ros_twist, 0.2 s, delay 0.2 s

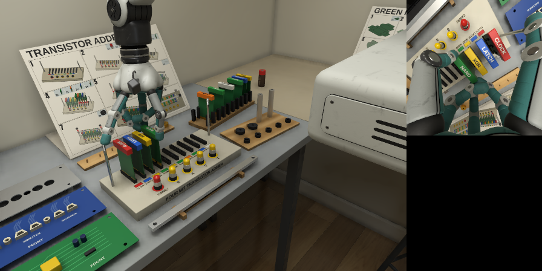R 575 179 114, -9 9 -99, 100 1 -9, 37, tips 0 -60 148, 111 -36 130, 6 8 142, -6 8 142, 16 5 117. Base. Camera 29 490 441, 64 -58 -50, -69 -72 -4

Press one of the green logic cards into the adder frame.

twist: {linear: {x: -0.001, y: 0.001, z: -0.030}, angular: {x: 0.00, y: 0.00, z: 0.00}}
gripper: {position: 0.022}
thumb: {thumb_x: 0.000, thumb_y: 0.000, thumb_z: 0.000}
index: {index_x: 0.000, index_y: 0.000, index_z: 0.000}
middle: {middle_x: 0.000, middle_y: 0.000, middle_z: 0.000}
ring: {ring_x: 0.000, ring_y: 0.000, ring_z: 0.000}
little: {little_x: 0.000, little_y: 0.000, little_z: 0.000}
cmd_vel: {linear: {x: 0.000, y: 0.000}, angular: {z: 0.00}}
